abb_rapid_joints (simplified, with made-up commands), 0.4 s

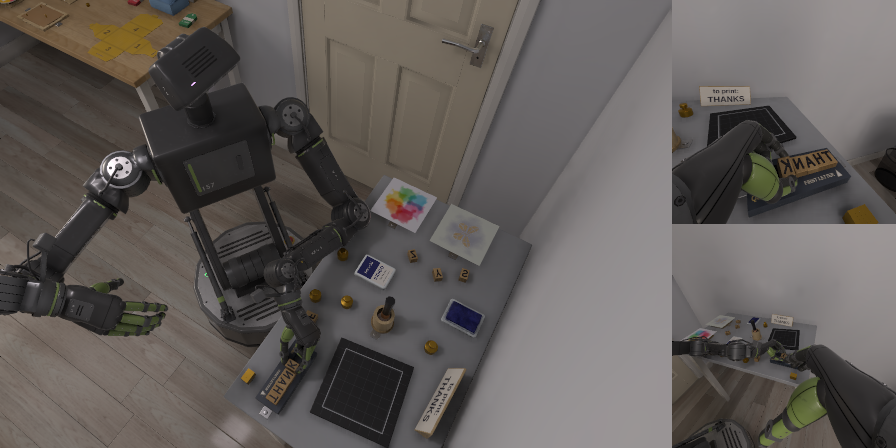R joints 67 56 -17 97 -69 101 -154, 403 -255 294, -32 51 -80, 85 53 0, 96, tips 15 -12 123, 21 106 124, 4 106 125, -13 107 122, -28 104 102. L joints 50 15 -61 100 0 -76 109, 588 -26 38, 46 -52 -72, -84 -52 -16, 15, tips 15 -26 124, 15 -66 125, 7 -45 63, -10 -43 56, -22 -42 51. Torso joints 302. Base. Camera 895 -56 1113, -49 23 -84, 44 90 0
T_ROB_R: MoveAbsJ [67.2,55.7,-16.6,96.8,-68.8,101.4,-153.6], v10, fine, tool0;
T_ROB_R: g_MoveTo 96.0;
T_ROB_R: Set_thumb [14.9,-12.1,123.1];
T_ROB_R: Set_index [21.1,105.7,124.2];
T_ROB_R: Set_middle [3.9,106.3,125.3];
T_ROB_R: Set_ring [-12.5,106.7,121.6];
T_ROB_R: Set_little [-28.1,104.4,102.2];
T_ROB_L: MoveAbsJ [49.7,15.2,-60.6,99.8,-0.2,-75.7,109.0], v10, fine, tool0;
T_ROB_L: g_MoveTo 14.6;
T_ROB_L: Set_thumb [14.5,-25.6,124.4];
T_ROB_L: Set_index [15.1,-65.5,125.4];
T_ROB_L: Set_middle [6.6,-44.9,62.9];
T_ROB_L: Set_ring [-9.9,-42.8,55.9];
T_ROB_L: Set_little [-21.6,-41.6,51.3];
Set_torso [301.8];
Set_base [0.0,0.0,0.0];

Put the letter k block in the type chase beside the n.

T_ROB_R: MoveAbsJ [66.9,55.8,-16.5,96.9,-68.8,101.2,-153.7], v10, fine, tool0;
T_ROB_R: Set_thumb [14.9,-12.0,123.1];
T_ROB_L: MoveAbsJ [51.0,14.7,-57.5,96.9,9.0,-75.4,108.4], v40, fine, tool0;
T_ROB_L: g_MoveTo 0.6;
T_ROB_L: Set_thumb [15.8,-37.0,121.5];
T_ROB_L: Set_index [16.9,-53.2,122.1];
T_ROB_L: Set_middle [6.6,-45.0,63.0];
T_ROB_L: Set_ring [-10.2,-42.3,56.0];
T_ROB_L: Set_little [-21.1,-41.2,51.7];
Set_torso [303.1];
